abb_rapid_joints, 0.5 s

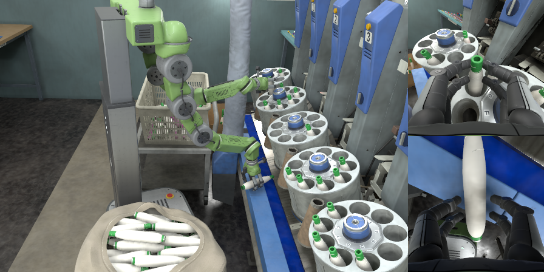R joints -3 10 8 54 21 -72 104, 517 -168 472, 17 3 -98, 16 -99 0, 52, tips 18 -34 146, 18 34 146, -18 34 146, -18 -33 146. L joints -25 12 26 73 98 71 -36, 724 116 912, 87 45 -20, 49 -83 26, 12, tips 18 15 145, 18 -13 144, -18 -19 146, -18 19 146. Torso joints 580. Base. Camera -262 -1367 1566, 33 80 -50, 93 -36 3
T_ROB_R: MoveAbsJ [-3.2,9.8,7.9,53.9,21.5,-72.4,103.6], vmax, fine, tool0;
T_ROB_R: g_MoveTo 52.0;
T_ROB_R: Set_thumb [18.1,-33.9,146.3];
T_ROB_R: Set_index [18.4,34.1,146.3];
T_ROB_R: Set_middle [-18.4,34.4,146.5];
T_ROB_R: Set_ring [-18.4,-33.4,145.9];
T_ROB_L: MoveAbsJ [-24.7,12.0,25.9,72.6,97.8,70.8,-35.8], vmax, fine, tool0;
T_ROB_L: g_MoveTo 11.6;
T_ROB_L: Set_thumb [18.5,14.5,144.6];
T_ROB_L: Set_index [18.4,-13.1,144.3];
T_ROB_L: Set_middle [-18.4,-19.1,145.6];
T_ROB_L: Set_ring [-18.4,19.2,145.5];
Set_torso [580.1];
Set_base [0.0,0.0,0.0];

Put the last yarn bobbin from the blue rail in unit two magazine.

T_ROB_R: g_MoveTo 19.8;
T_ROB_R: Set_thumb [18.1,-19.9,144.3];
T_ROB_R: Set_index [18.4,18.2,143.7];
T_ROB_R: Set_middle [-18.4,18.3,143.8];
T_ROB_R: Set_ring [-18.4,-18.4,143.8];
T_ROB_L: g_MoveTo 18.3;
T_ROB_L: Set_thumb [18.4,18.4,145.0];
T_ROB_L: Set_index [18.4,-16.6,144.8];
T_ROB_L: Set_middle [-18.4,-22.9,146.0];
T_ROB_L: Set_ring [-18.4,22.9,146.0];
